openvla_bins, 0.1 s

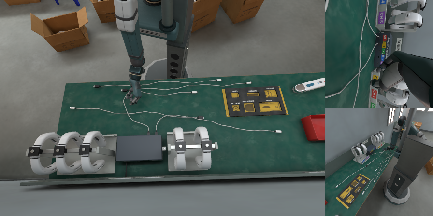R -191 -44 968, -61 56 56, 48 82 -30, 16, tips 15 25 125, 15 69 126, 7 44 74. Base. Camera 989, -3 -33 -94

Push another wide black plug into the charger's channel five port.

128 128 128 128 128 128 44 128 128 128 128 128 128 128 128 128 115 128 121
